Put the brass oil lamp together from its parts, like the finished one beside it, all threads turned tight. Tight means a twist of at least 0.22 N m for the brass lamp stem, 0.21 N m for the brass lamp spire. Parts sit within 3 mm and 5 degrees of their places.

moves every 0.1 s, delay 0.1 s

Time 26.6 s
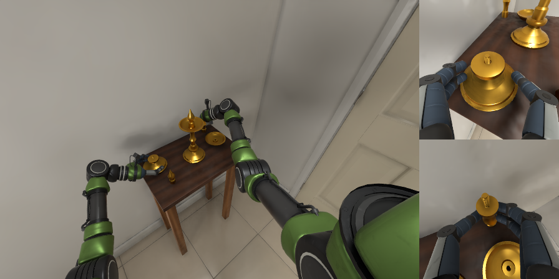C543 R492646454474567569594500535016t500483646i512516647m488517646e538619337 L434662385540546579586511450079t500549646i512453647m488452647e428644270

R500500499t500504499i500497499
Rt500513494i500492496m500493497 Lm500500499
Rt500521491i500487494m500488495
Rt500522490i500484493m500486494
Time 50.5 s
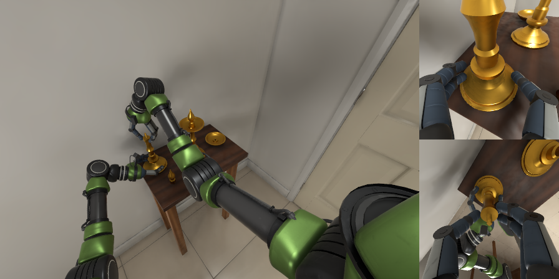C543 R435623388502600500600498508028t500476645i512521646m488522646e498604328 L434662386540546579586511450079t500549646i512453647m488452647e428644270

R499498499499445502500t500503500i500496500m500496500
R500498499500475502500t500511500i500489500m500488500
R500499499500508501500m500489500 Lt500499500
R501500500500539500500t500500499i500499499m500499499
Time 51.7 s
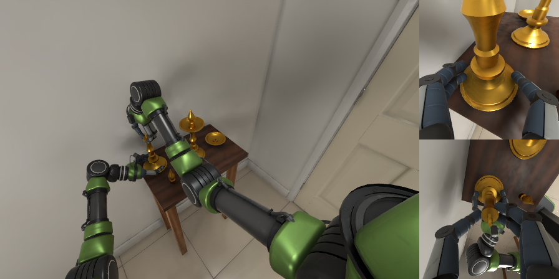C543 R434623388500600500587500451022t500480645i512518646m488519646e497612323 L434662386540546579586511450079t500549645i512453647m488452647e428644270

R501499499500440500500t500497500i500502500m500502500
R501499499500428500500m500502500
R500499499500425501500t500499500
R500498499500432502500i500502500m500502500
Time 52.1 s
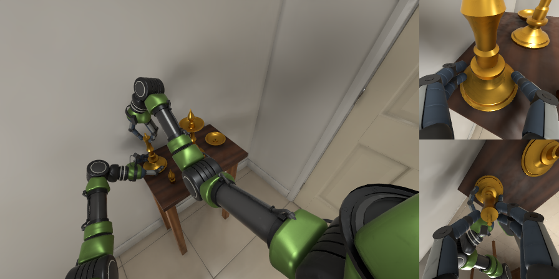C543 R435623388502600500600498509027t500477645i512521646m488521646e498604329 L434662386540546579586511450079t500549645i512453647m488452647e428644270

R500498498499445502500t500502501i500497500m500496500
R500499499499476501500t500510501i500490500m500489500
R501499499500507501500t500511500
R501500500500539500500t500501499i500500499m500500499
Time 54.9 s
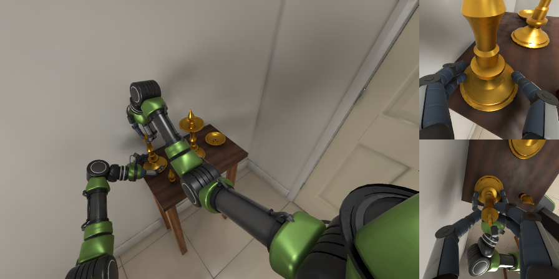C543 R434623388500600500584499446020t500480645i512517646m488518646e497612322 L434662386540546579586511450079t500549645i512453647m488452646e428644270

hold
hold
hold
R500499499500486500500t500509497i500493498m500492498
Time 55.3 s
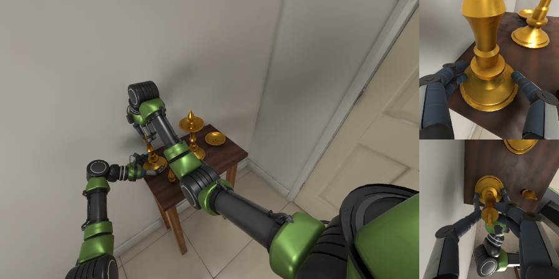C543 R434623388500600500582500442020t500480645i512517646m488518646e497613322 L434662386540546579586511450079t500549645i512453647m488452646e428644270

R500499499500471500500t500503499i500498499m500497499
R500499499500451500500t500499500i500501500m500501500
R501499499500437500500t500498500i500502500m500502500
R501499499500428500500t500497500i500502500m500503500
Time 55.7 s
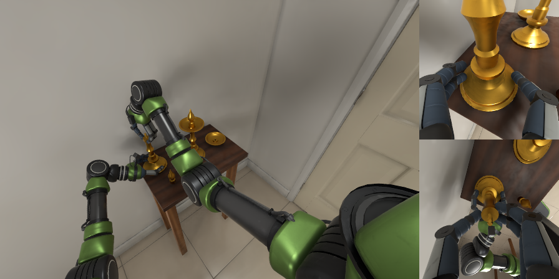C543 R434623388501600500598499479024t500478645i512520647m488520646e498610325 L434662386540546579586511450079t500549645i512453647m488452646e428644270

R501499499499425501500i500502500m500503500
R500499499499432502500
R500498499499445502500t500503501i500495500m500496500
R500498499500476502500t500511501m500489500
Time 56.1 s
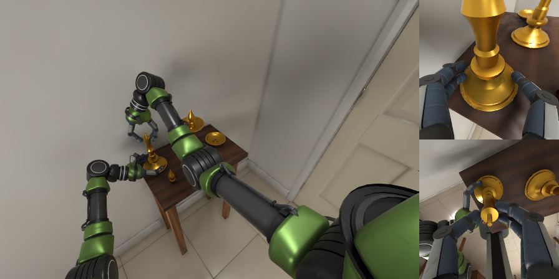C543 R434623387501600500586499550027t500477645i512521647m488521646e497598331 L434662386540546579586511450079t500549645i512453647m488452646e428644270

R501499499500508501500i500494500
R501500500500539500500t500501499i500497499m500499499 Lm500505501
R501501500500560500500t500505496i500493497m500495497
R501501500500572500500t500511494i500490496m500491496
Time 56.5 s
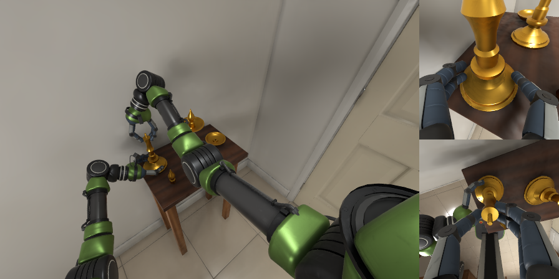C543 R434623388501600500595499531022t500479646i512518647m488519647e498602330 L434662386540546579586511450079t500549645i512453647m488452647e428644270

R500500500500575501500t500513494m500490496 Lm500505500
R500499500501568501500t500514495i500491497
R500499500501555501500t500510497i500493498m500493498 Lt500499501
R500498499501525501500t500503499i500497499m500497499
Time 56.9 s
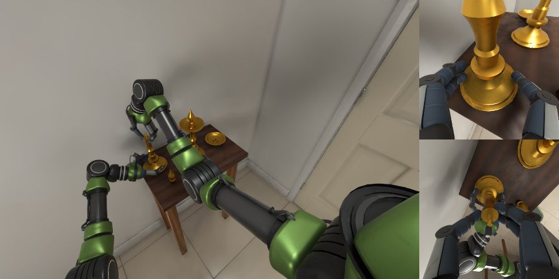C543 R435623388501600500591499459020t500480645i512517646m488518646e497611324 L434662386540546579586511450079t500549646i512453647m488452647e428644270

R500499499501493501500t500499500i500501500m500501500
R500499499500461500500t500497500i500502500m500502500
R500499499500440500500t500496500i500503500m500503500 Lm500503500
R501499499500428500500m500503500 Lt500496500i500503500m500504500
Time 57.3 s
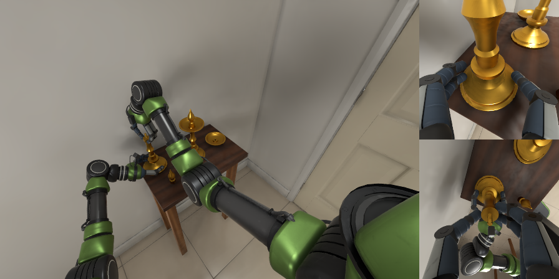C543 R434623388501600500598499479026t500477645i512520647m488521647e498610325 L434662386540546579586511450079t500549646i512453647m488452647e428644270

R501499499500425501500 Lt500494500i500505500m500505500
R501498499499432502500i500503500m500502500
R500498498499445502500t500503500i500495500m500496500 Lt500496500i500502500m500505500
R500498499499475502500t500511500i500491500m500488500 Lt500497500i500499500m500504500
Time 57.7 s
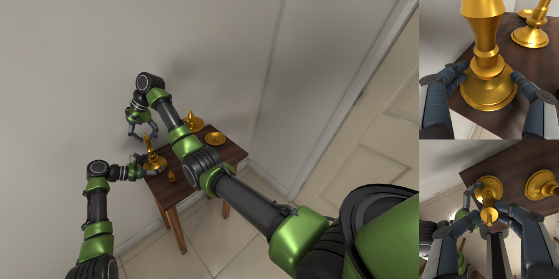C543 R434623388501600500587499550029t500476645i512521647m488522647e497598331 L434662386540546579586511450076t500548646i512457647m488452647e428644270

R500499499500507501500t500511500i500492500 Lt500499500m500503500
R501500500500539500500t500505500i500498499m500499499 Li500498500
R500501500500560500500t500504497i500495497m500496497 Lt500500499i500498500m500502500
R500501500500572500500t500509495i500491496m500492496
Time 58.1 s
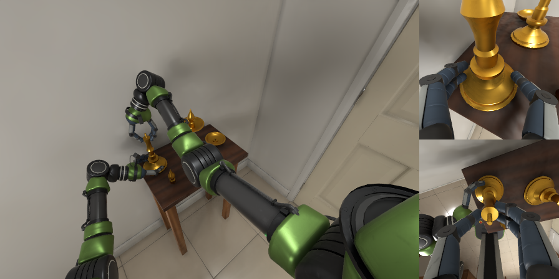C543 R434623388501600500595499531022t500480646i512518647m488519647e498602330 L434662386540546579586511450078t500548646i512456647m488452647e428644270

R500500500500576501500t500512495i500489496m500489496 Li500498500
R500499500501569501500m500490497
R500499500501555501500t500509497i500492498m500493498 Lt500500501
R500499500501524501500t500503499i500497499m500498499 Lm500501500
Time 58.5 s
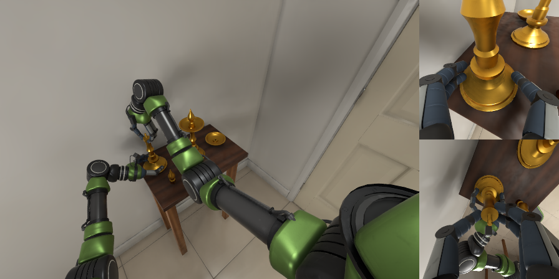C543 R434623388501600500591499458021t500480645i512518647m488518646e497611323 L434662386540546579586511450079t500549645i512454647m488452647e428644270

R500499499500492501500t500499500i500501500m500501500
R500499499500461500500t500497500i500502500m500502500
R501499499500441500500t500496500i500503500m500503500
R501499499500429500500 Lm500502500
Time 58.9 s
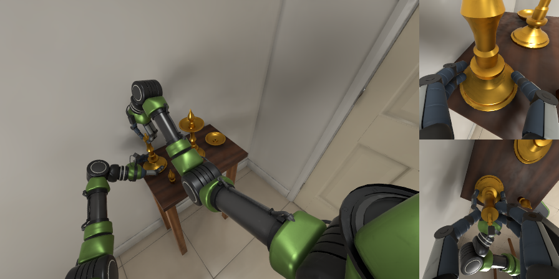C543 R434623388501600500598499479026t500477645i512520647m488520647e498609325 L434662386540546579586511450079t500549646i512454647m488451647e428644270

R501499499500425501500
R500499499499432502500i500503500m500502500
R500499498499445502500t500503501i500495500m500496500
R500499499499475502500t500511501i500489500m500489500
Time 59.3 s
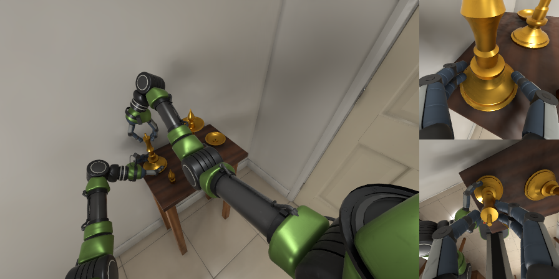C543 R434623388501600500587499550029t500476645i512522647m488522647e497598331 L434662386540546579586511450079t500549646i512454647m488451647e428644270

R501499499500507501500t500511500
R501499500500539500500t500501499i500498499m500499499
R501500500500560500500t500505497i500495497m500496497
R500500500500572500500t500511495i500492496m500493496
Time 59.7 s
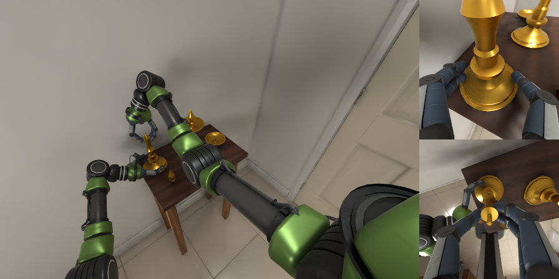C543 R434623388501600500595499531022t500479646i512518647m488518647e498602330 L434662386540546579586511450079t500549646i512454647m488451647e428644270

R500499500501575501500t500514494i500490496m500490496
R500499500501569501500t500513495m500491497
R500498500501557501500t500513495m500490497 Lt500499500m500502500
R500498500501538501500i500490496
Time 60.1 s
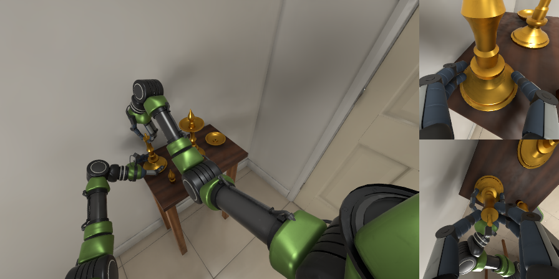C543 R435623388501600500591499458020t500480645i512517647m488518646e498611323 L434662386540546579586511450079t500549646i512454647m488451647e428644270

R500498499501521501500
hold
hold
Lt500501500
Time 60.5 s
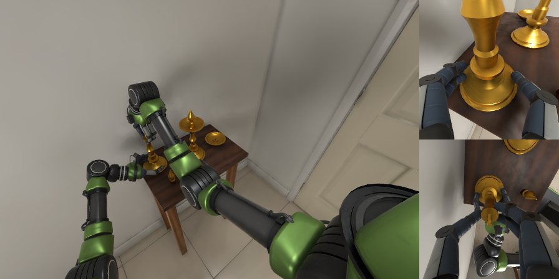C543 R434623388500600500582500442020t500480645i512517647m488518646e497613322 L434662386540546579586511450079t500548646i512454647m488451646e428644270

Lm500502500
hold
hold
hold
R500497499500500500500
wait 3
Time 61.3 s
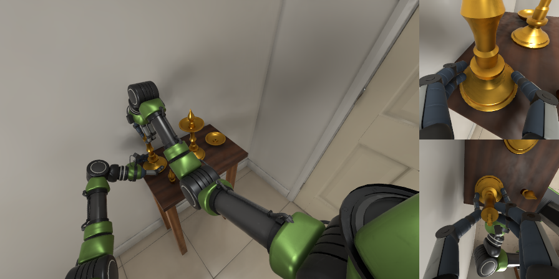C543 R434623388500600500582500442020t500480645i512517647m488518646e497613322 L434662385540546579586511450079t500549645i512454647m488451646e428644270

R501497499500486500500t500506498i500495498m500495498
R501497498500471500500t500501500i500499500m500499500
R501498498500452500500t500499500i500501500m500502500
R501498498500438500500t500498500i500502500m500503500
R501499499500428501500t500497500i500503500m500504500
